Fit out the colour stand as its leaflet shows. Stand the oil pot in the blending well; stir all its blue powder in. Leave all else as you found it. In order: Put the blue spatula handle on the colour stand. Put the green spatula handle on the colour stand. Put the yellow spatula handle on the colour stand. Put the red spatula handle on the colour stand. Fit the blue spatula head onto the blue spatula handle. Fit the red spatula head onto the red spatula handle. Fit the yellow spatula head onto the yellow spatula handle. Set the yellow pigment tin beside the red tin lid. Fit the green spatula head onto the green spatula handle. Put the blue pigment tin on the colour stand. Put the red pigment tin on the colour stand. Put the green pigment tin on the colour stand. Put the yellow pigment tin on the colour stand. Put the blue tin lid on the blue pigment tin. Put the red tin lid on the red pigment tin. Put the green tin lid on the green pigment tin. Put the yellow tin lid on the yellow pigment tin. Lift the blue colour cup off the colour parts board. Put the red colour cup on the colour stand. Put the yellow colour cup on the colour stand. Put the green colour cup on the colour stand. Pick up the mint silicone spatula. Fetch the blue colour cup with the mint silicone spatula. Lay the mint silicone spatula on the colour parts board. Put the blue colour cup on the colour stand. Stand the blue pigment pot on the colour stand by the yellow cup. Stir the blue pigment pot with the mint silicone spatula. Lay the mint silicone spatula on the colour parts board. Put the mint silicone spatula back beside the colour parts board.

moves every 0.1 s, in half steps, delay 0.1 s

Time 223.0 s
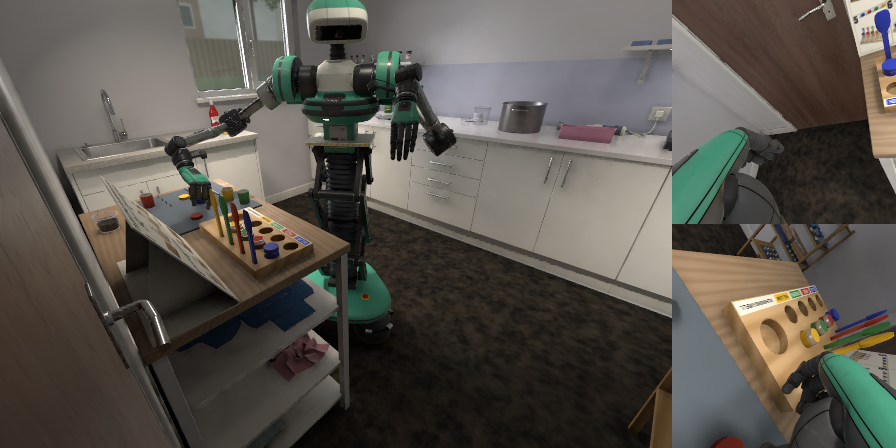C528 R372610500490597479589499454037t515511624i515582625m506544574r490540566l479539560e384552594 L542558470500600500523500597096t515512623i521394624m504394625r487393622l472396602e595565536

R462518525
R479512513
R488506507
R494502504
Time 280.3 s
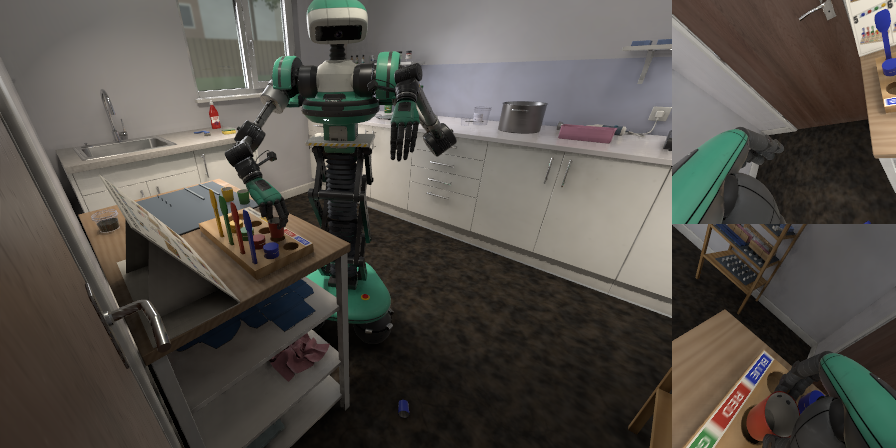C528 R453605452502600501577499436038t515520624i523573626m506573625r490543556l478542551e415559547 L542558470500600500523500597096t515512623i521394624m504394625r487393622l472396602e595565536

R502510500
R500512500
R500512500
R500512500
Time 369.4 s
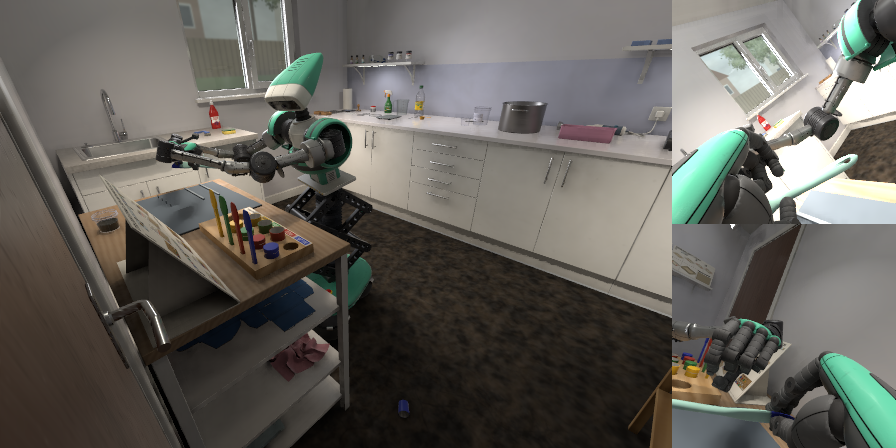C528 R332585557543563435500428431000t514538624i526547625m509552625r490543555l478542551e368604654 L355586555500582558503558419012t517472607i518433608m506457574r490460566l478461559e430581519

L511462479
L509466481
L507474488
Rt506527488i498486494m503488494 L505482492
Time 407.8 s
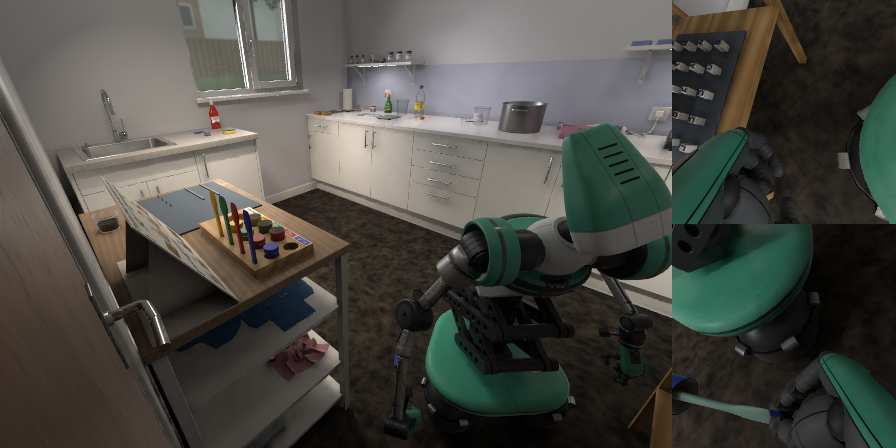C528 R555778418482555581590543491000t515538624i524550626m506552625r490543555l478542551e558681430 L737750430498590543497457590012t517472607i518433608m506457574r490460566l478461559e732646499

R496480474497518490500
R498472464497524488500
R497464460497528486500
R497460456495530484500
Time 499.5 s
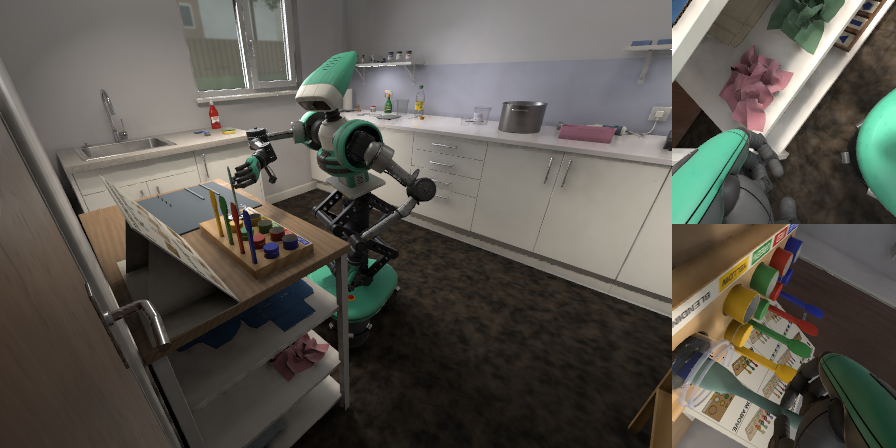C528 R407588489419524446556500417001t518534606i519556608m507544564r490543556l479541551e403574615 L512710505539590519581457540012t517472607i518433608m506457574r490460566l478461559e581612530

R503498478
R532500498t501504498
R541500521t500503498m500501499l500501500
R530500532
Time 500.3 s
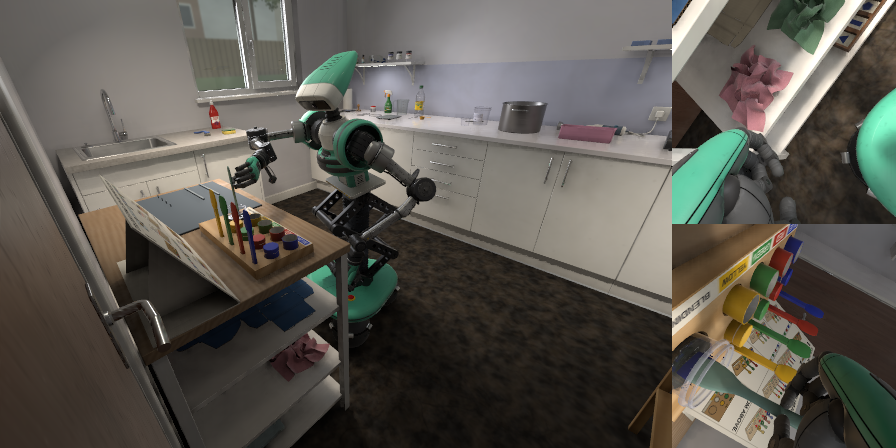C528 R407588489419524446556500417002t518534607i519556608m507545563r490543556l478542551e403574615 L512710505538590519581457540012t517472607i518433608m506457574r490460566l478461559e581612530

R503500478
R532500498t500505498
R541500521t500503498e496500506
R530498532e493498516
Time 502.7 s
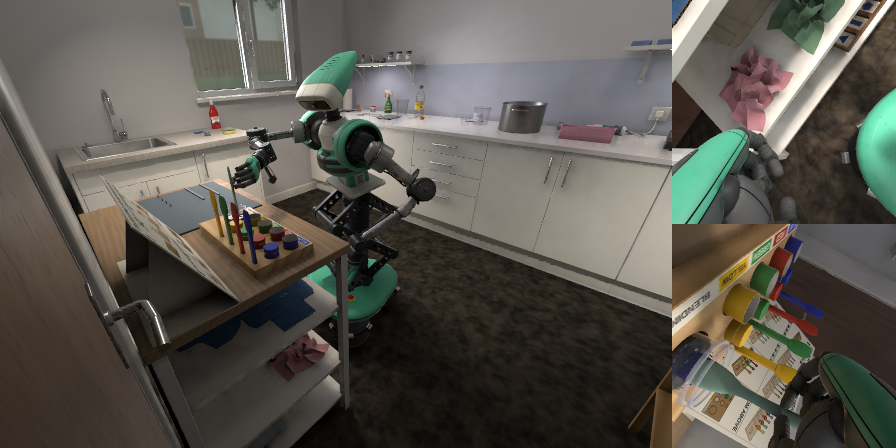C528 R407588489419524446556500417001t518534607i519556608m507544563r490543556l478542551e403574615 L512710505539590519581457540012t517472607i518433608m506457574r490460566l478461559e581612530

R503498478
R530500494e503498488
R530500504e502498496
hold
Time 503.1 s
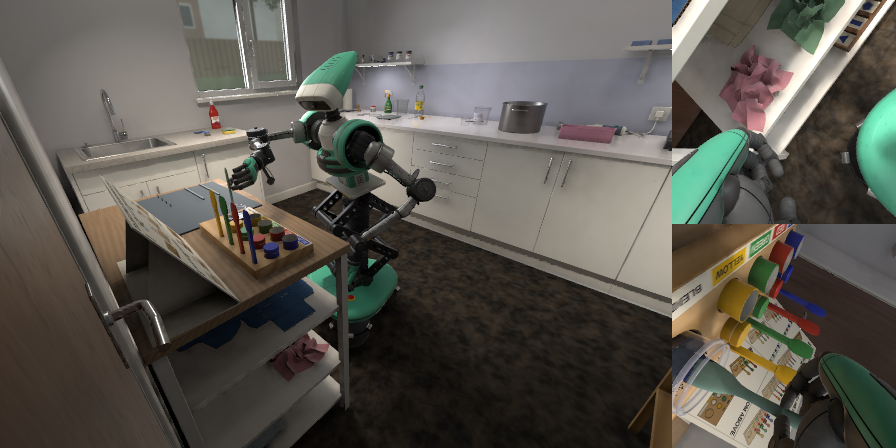C528 R410589487419524446556500417001t518534607i519556608m507544564r490543556l478542551e404574612 L512710505539590519581457540012t517472607i518433608m506457574r490460566l478461559e581612530

R502498502
hold
hold
hold
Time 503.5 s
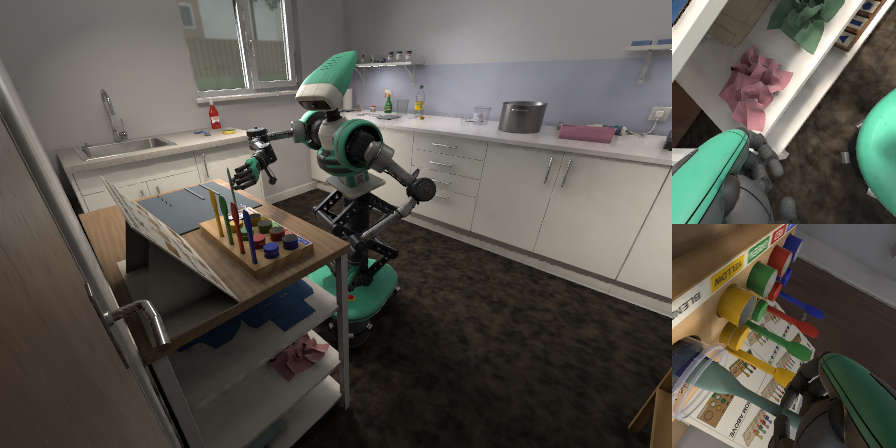C528 R410588487419524446556500417001t518534607i519556608m507544564r490543556l478542551e404574612 L512710505539590519581457540012t517472607i518433608m506457574r490460566l478461559e581612530

R500498500
hold
hold
hold
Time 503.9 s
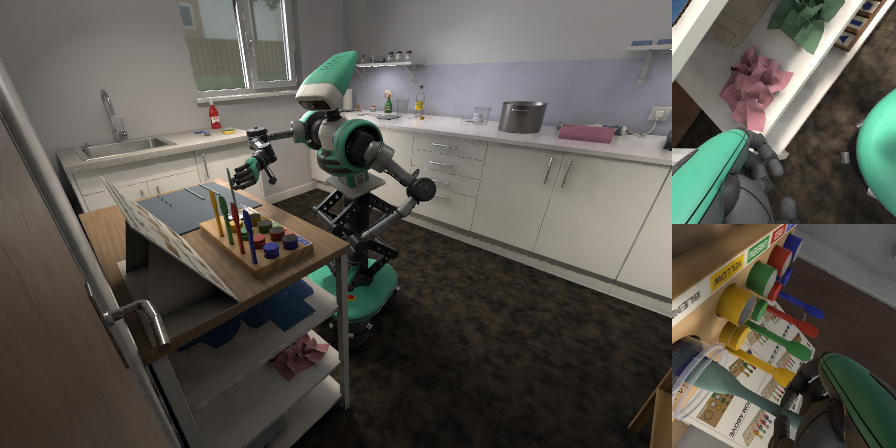C528 R410588487419524446556500417001t518534607i519556608m507544564r490543556l478542551e404574612 L512710505538590519581457540012t517472607i518433608m506457574r490460566l478461559e581612530

hold
hold
hold
hold
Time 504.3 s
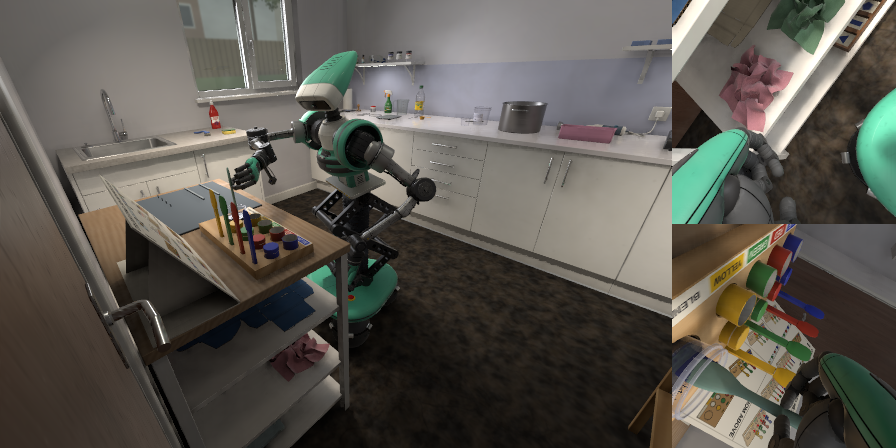C528 R410588487419524446556500417001t518534607i519556608m507544564r490543556l478542551e404574612 L512710505538590519581457540012t517472607i518433608m506457574r490460566l478461559e581612530

hold
hold
hold
hold
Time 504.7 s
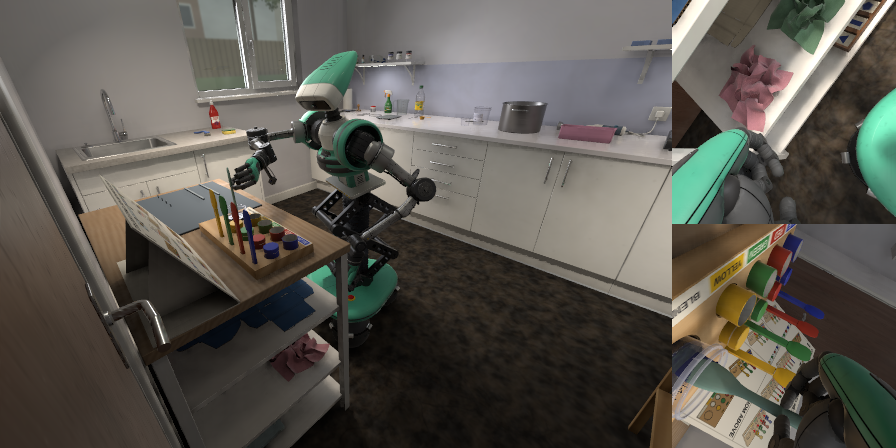C528 R410588487419524446556500417001t518534607i519556608m507544564r490543556l478542551e404574612 L512710505538590519581457540012t517472607i518433608m506457574r490460566l478461559e581612530

hold
hold
hold
hold
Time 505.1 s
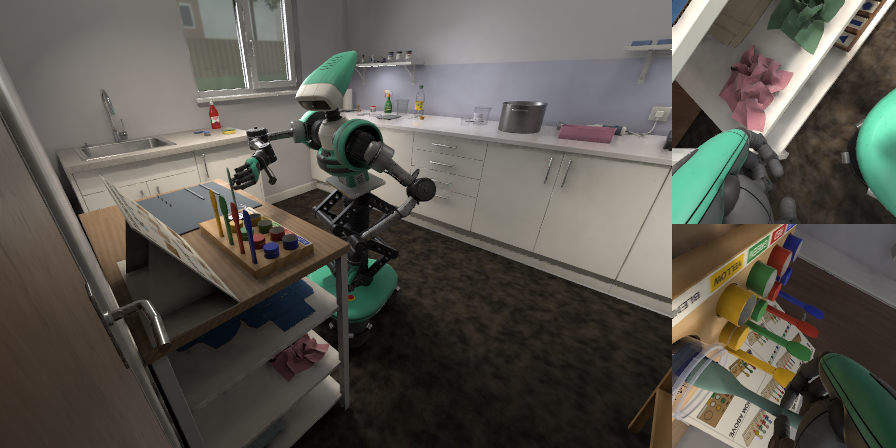C528 R410588487419524446556500417001t518534607i519556608m507544564r490543556l478542551e404574612 L512710505538590519581457540012t517472607i518433608m506457574r490460566l478461559e581612530

hold
hold
hold
hold
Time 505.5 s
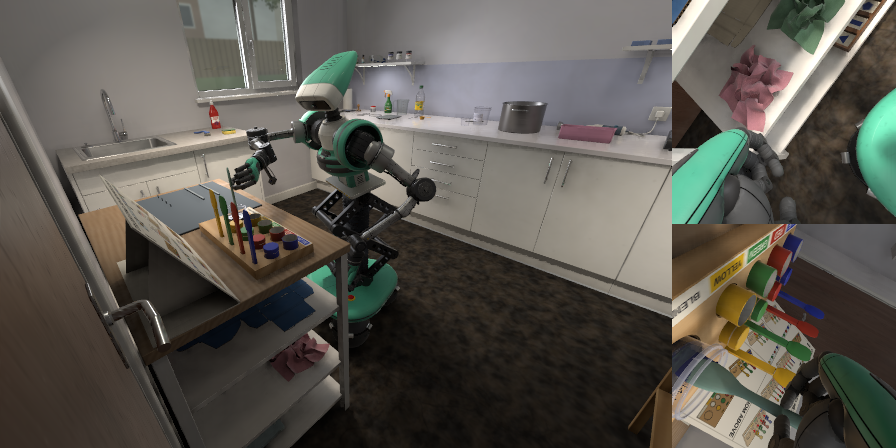C528 R410588487419524446556500417001t518534607i519556608m507544564r490543556l478542551e404574612 L512710505538590519581457540012t517472607i518433608m506457574r490460566l478461559e581612530

hold
hold
hold
hold
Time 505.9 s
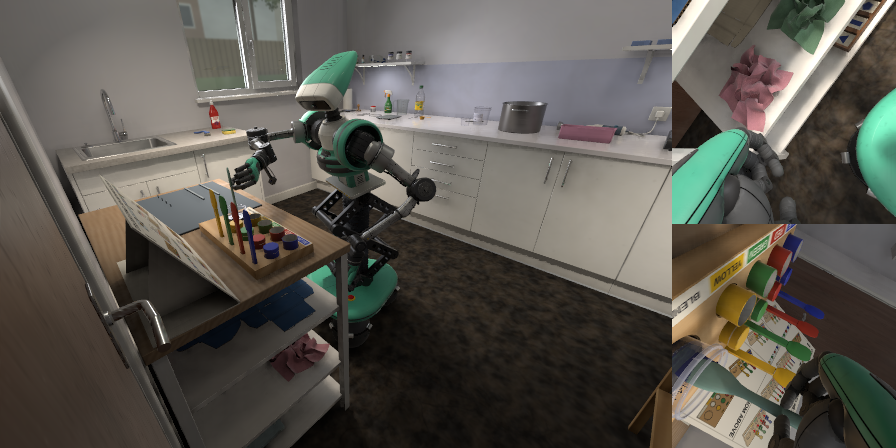C528 R410588487419524446556500417001t518534607i519556608m507544564r490543556l478542551e404574612 L512710505538590519581457540012t517472607i518433608m506457574r490460566l478461559e581612530

hold
hold
hold
hold
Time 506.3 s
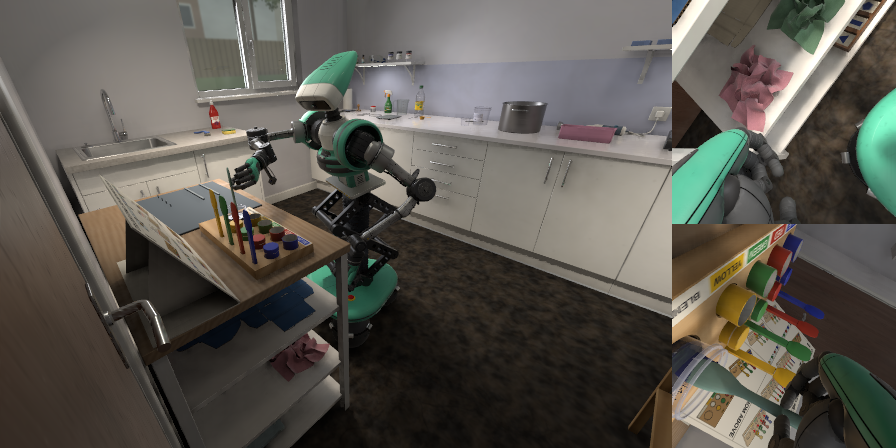C528 R410588487419524446556500417001t518534607i519556608m507544564r490543556l478542551e404574612 L512710505538590519581457540012t517472607i518433608m506457574r490460566l478461559e581612530

hold
hold
hold
hold
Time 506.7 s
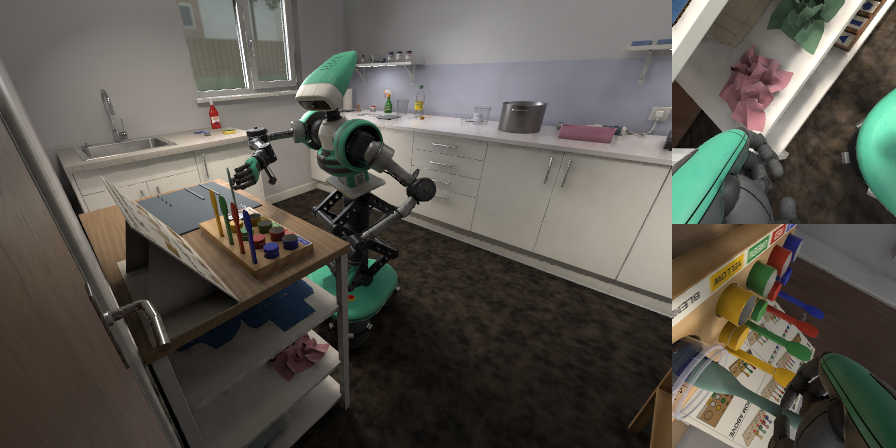C528 R410588487419524446556500417001t518534607i519556608m507544564r490543556l478542551e404574612 L512710505538590519581457540012t517472607i518433608m506457574r490460566l478461559e581612530

hold
hold
hold
hold
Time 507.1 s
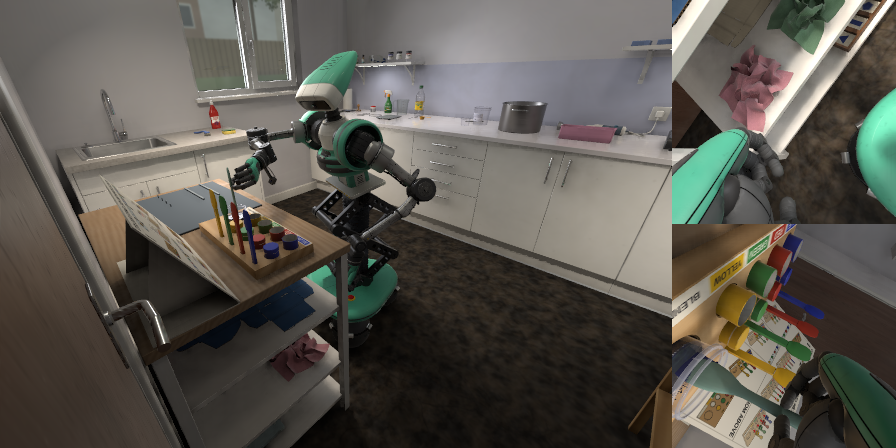C528 R410588487419524446556500417001t518534607i519556608m507544564r490543556l478542551e404574612 L512710505538590519581457540012t517472607i518433608m506457574r490460566l478461559e581612530

hold
hold
hold
hold
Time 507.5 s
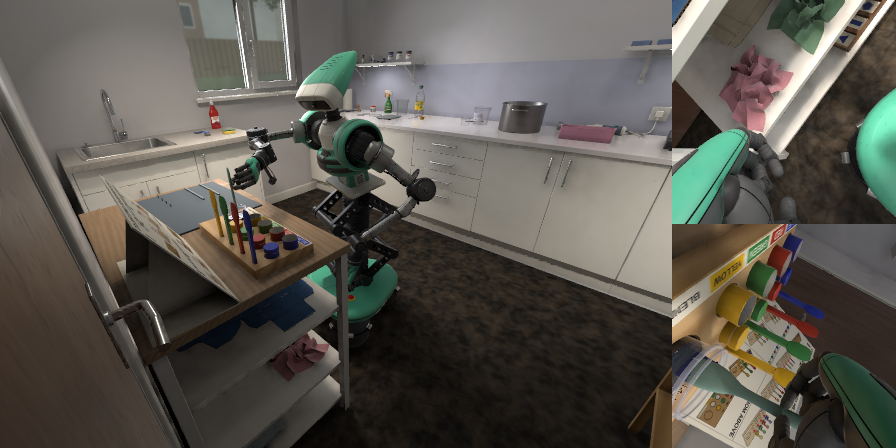C528 R410588487419524446556500417001t518534607i519556608m507544564r490543556l478542551e404574612 L512710505538590519581457540012t517472607i518433608m506457574r490460566l478461559e581612530

hold
hold
hold
hold
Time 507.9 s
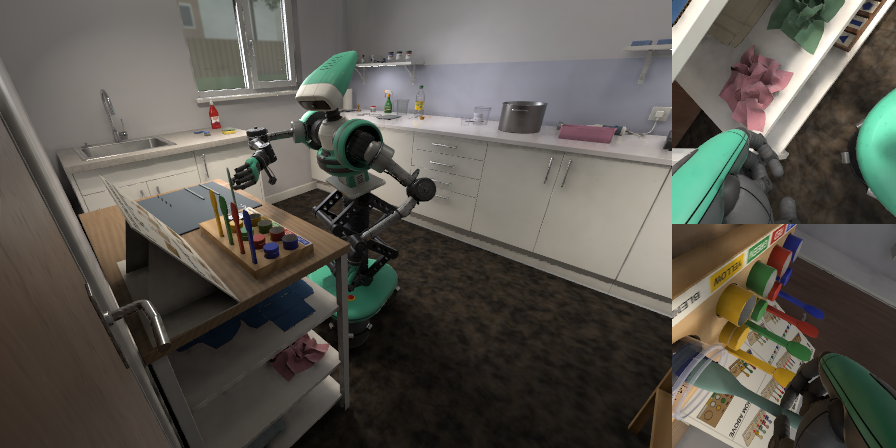C528 R410588487419524446556500417001t518534607i519556608m507544564r490543556l478542551e404574612 L512710505538590519581457540012t517472607i518433608m506457574r490460566l478461559e581612530

hold
hold
hold
hold
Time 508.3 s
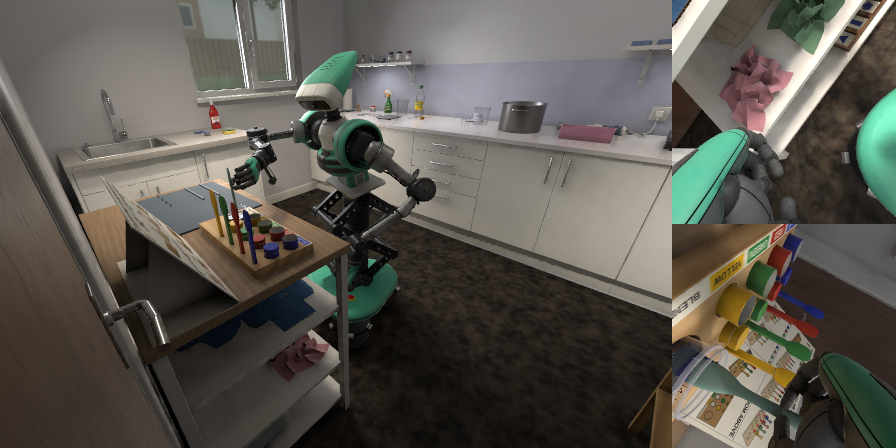C528 R410588487419524446556500417001t518534607i519556608m507544564r490543556l478542551e404574612 L512710505538590519581457540012t517472607i518433608m506457574r490460566l478461559e581612530

hold
hold
hold
hold
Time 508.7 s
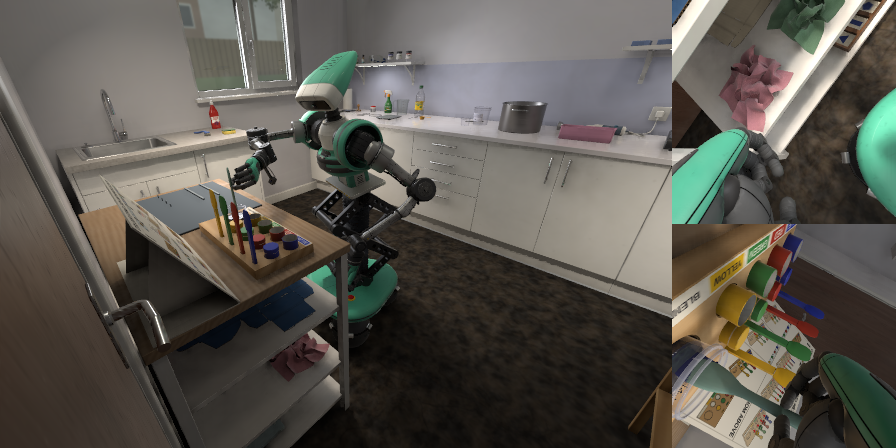C528 R410588487419524446556500417001t518534607i519556608m507544564r490543556l478542551e404574612 L512710505538590519581457540012t517472607i518433608m506457574r490460566l478461559e581612530

hold
hold
hold
hold
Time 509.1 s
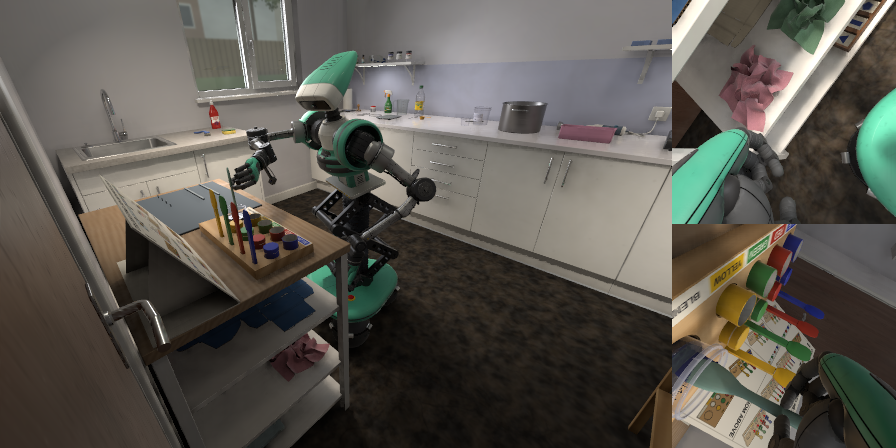C528 R410588487419524446556500417001t518534607i519556608m507544564r490543556l478542551e404574612 L512710505538590519581457540012t517472607i518433608m506457574r490460566l478461559e581612530

hold
hold
hold
hold
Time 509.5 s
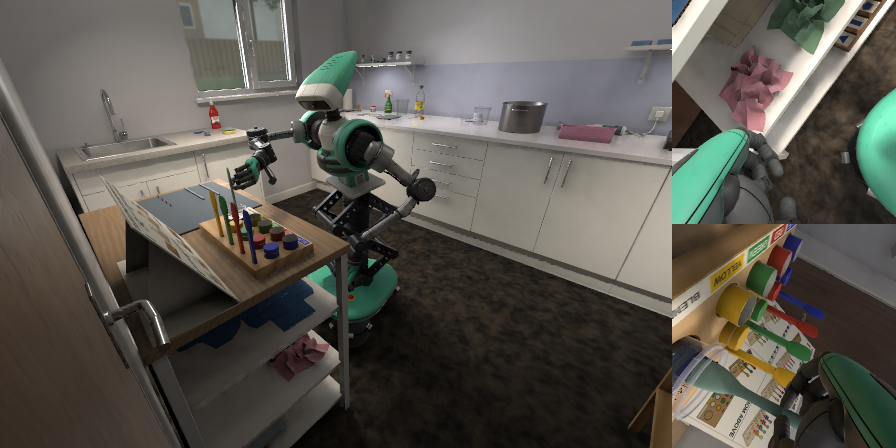C528 R410588487419524446556500417001t518534607i519556608m507544564r490543556l478542551e404574612 L512710505538590519581457540012t517472607i518433608m506457574r490460566l478461559e581612530

hold
hold
hold
hold
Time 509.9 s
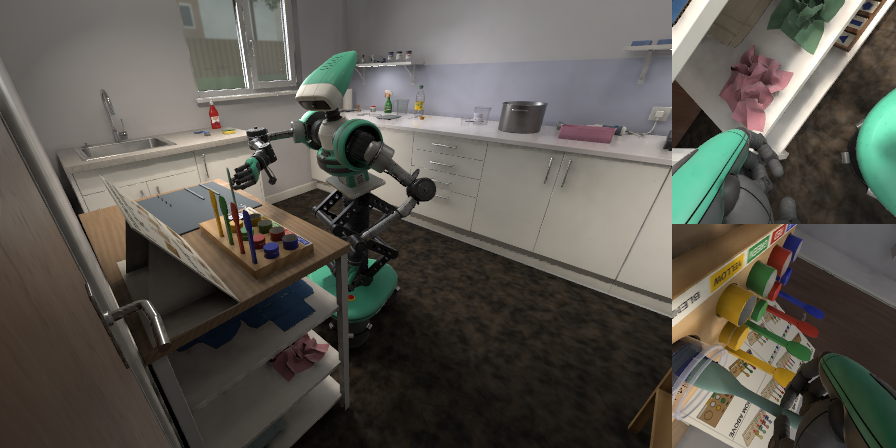C528 R410588487419524446556500417001t518534607i519556608m507544564r490543556l478542551e404574612 L512710505538590519581457540012t517472607i518433608m506457574r490460566l478461559e581612530

hold
hold
hold
hold
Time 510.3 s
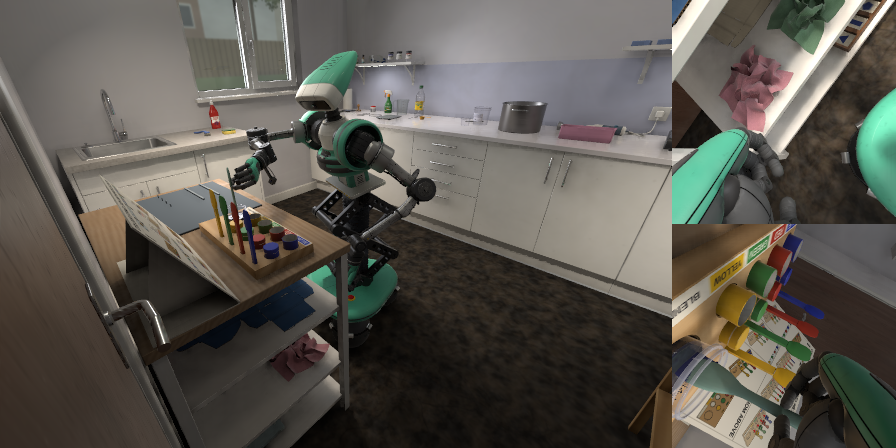C528 R410588487419524446556500417001t518534607i519556608m507544564r490543556l478542551e404574612 L512710505538590519581457540012t517472607i518433608m506457574r490460566l478461559e581612530

hold
hold
hold
hold
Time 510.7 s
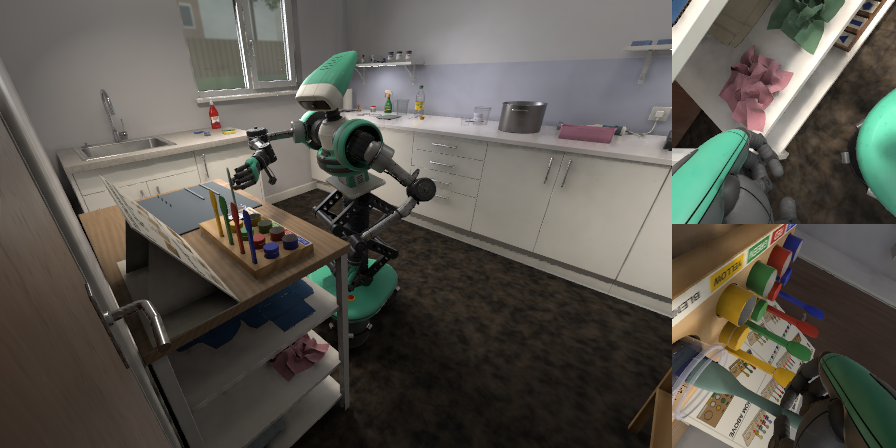C528 R410588487419524446556500417001t518534607i519556608m507544564r490543556l478542551e404574612 L512710505538590519581457540012t517472607i518433608m506457574r490460566l478461559e581612530

hold
hold
hold
R513500515
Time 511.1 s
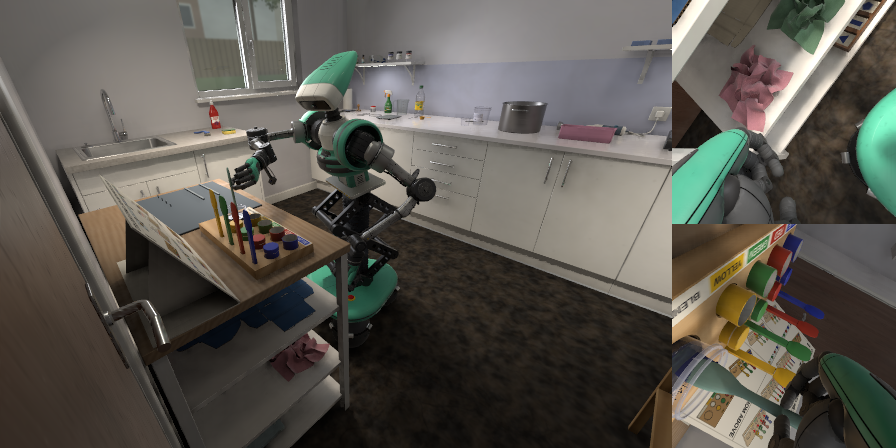C528 R410588487419524446556500417001t518534607i519556608m507544564r490543556l478542551e404574612 L512710505538590519581457540012t517472607i518433608m506457574r490460566l478461559e581612530

R520500529500498502500
R499500522
R468500504i501496498
R459500479
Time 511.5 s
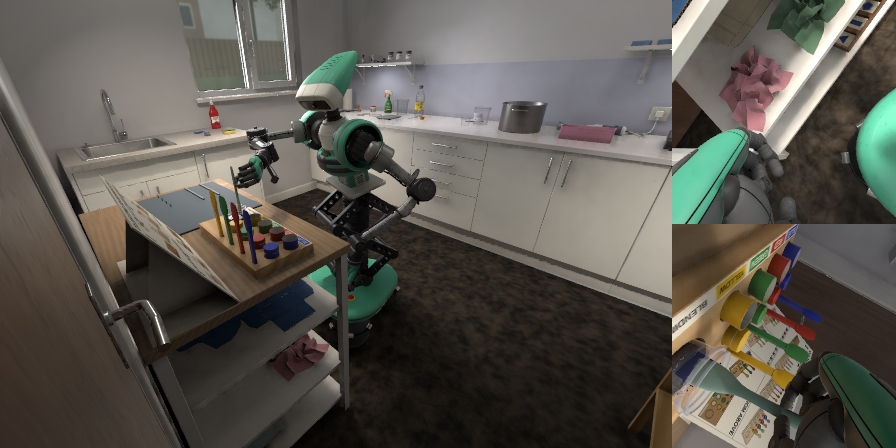C528 R409588490420523445557501418001t518534607i519556608m507544564r490543556l478542551e403574615 L512710506538590519581457540012t517472607i518433608m506457574r490460566l478461559e581612530

R470500468t501504498
R503498478
R532500498t501505497i500495497m500500499
R541498521t501504498i500496498e496500506
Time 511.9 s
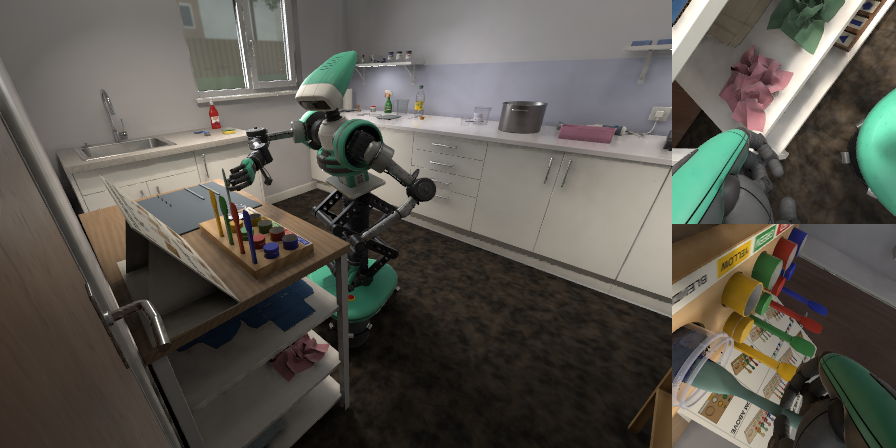C528 R408588486420523445557501417001t518534607i519556608m507544564r490543556l478542551e404574612 L512710505539590519581457540012t517472607i518433608m506457574r490460566l478461559e581612530

R530500532e493498518
R497498522
R470498502
R461500481
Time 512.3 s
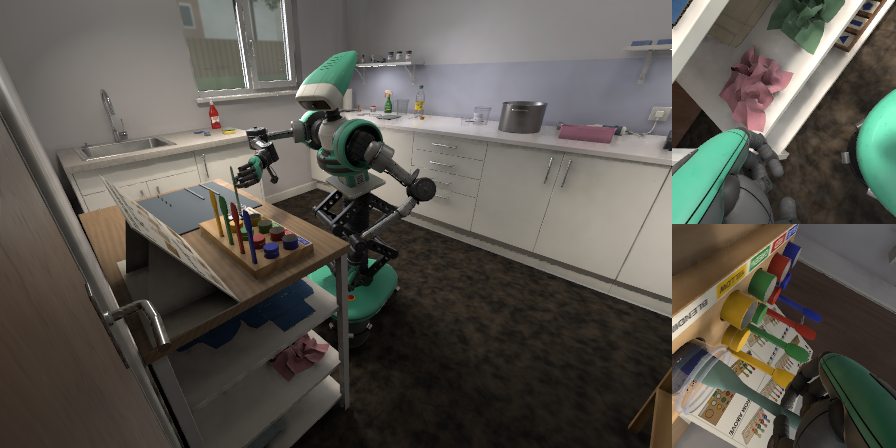C528 R409588490420523445557501418001t518534607i519556608m507544563r490543556l478542551e403574615 L512710506538590519581457540012t517472607i518433608m506457574r490460566l478461559e581612530

R470500470m500500501
R503500478
R532500498t500504497i501495497
R541498521i501496498
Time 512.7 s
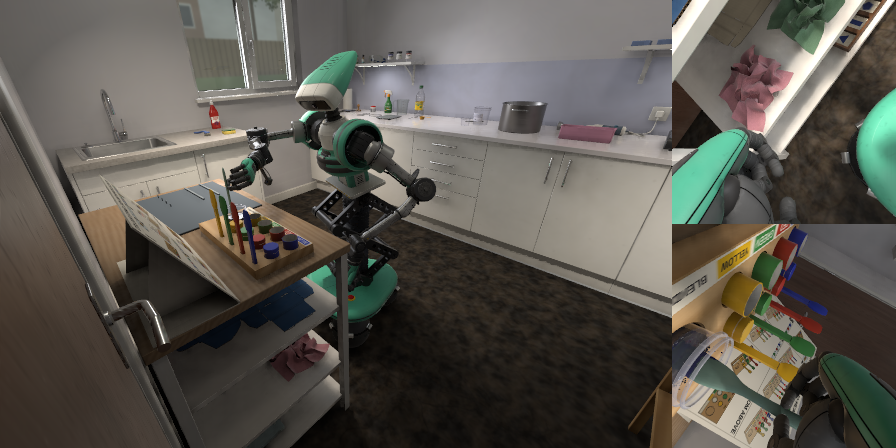C528 R408589486420524445557501418001t518534607i519556608m507544564r490543556l478542551e404574612 L512710505539590519581457540012t517472607i518433608m506457574r490460566l478461559e581612530

R530498532
R497498522
R468500502
R459500481e500490494
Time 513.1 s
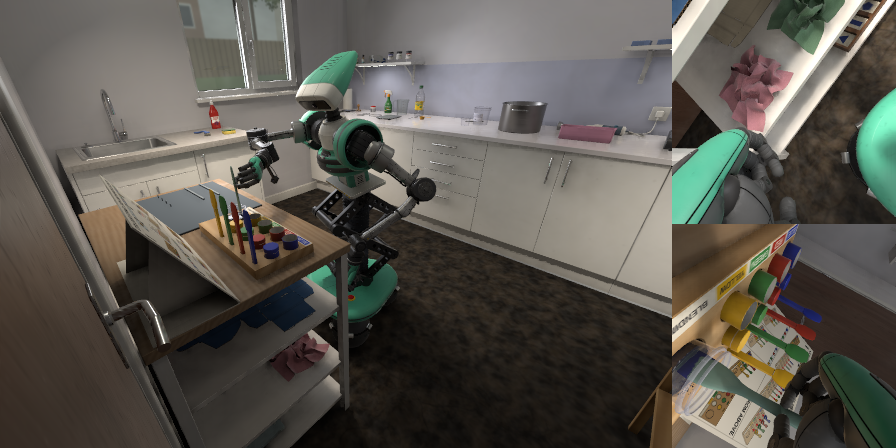C528 R409588490420523445557501418001t518534606i519556609m507544564r490543556l478542551e403575615 L512710506538590519581457540012t517472607i518433608m506457574r490460566l478461559e581612530

R470500470t500503498
R503498478i500495497
R532496496t500504498
R541498521t500503498
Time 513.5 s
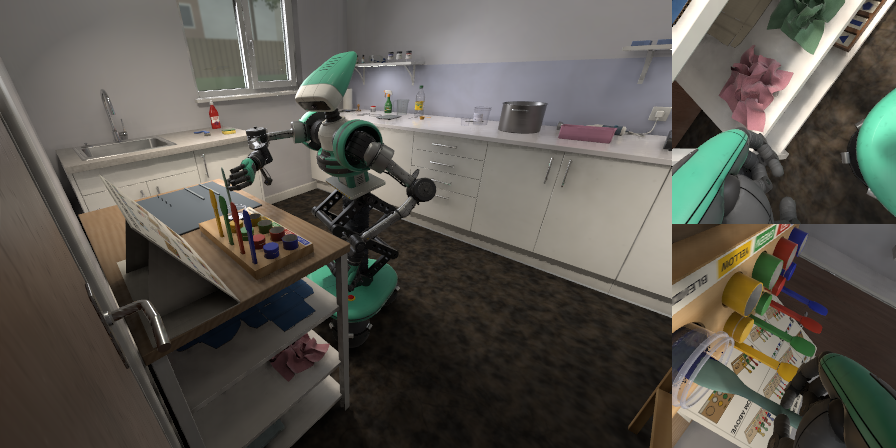C528 R408588486420523445557501418001t518534606i518556608m507544564r490543556l478542551e404574612 L512710505539590519581457540012t517472607i518433608m506457574r490460566l478461559e581612530

R530500532
R498500524
R468500502
R461500479
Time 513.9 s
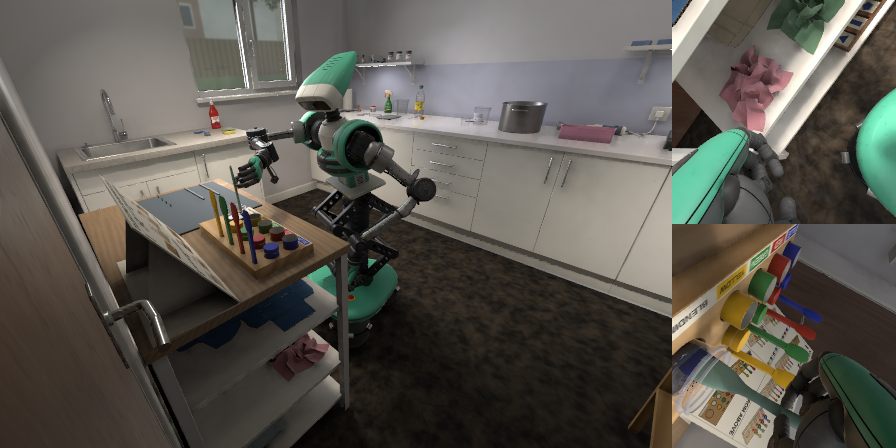C528 R409588490420523445557501418001t518534606i518556608m507544564r490543556l478542551e403575615 L512710506538590519581457540012t517472607i518433608m506457574r490460566l478461559e581612530

R472500468
R503500478
R530498498i501495497e503498492
R541498521e498498506
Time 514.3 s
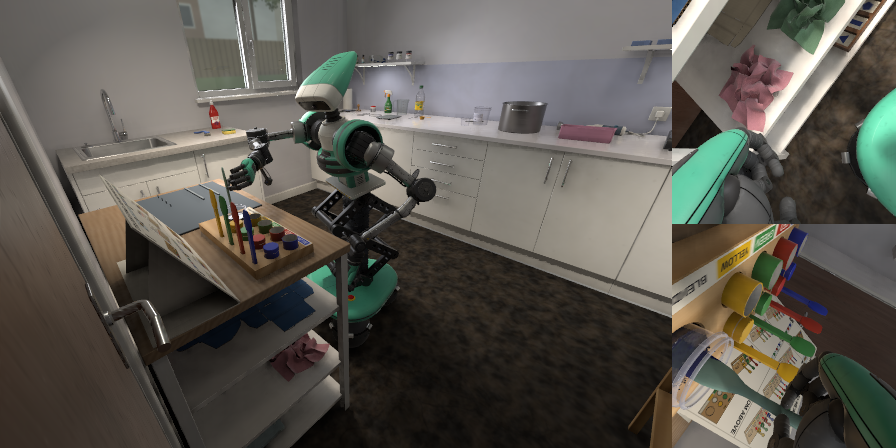C528 R408589486420524445557501418001t518534606i518556608m507544564r490543556l478542551e404574612 L512710505539590519581457540012t517472607i518433608m506457574r490460566l478461559e581612530

R532498534
R498500524
R468500502
R459500479
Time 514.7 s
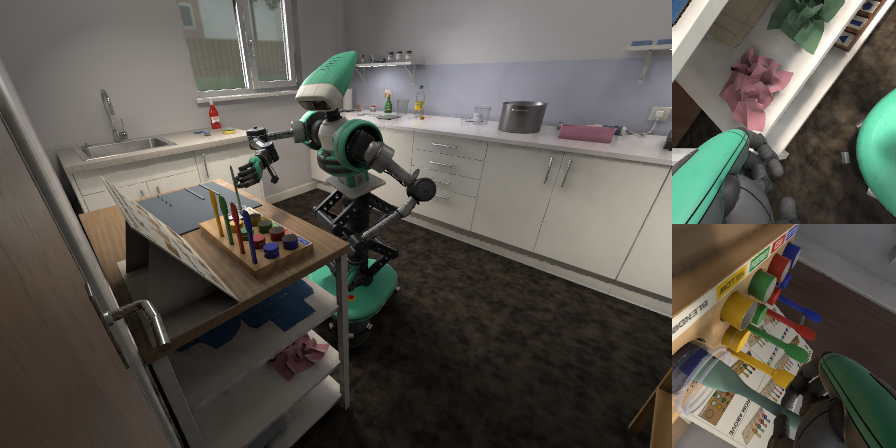C528 R409588490420523445557501418001t518534606i518556608m507544564r490543556l478542551e403574615 L512710506538590519581457540012t517472607i518433608m506457574r490460566l478461559e581612530

R472500468
R503498478
R532498498
R541498521
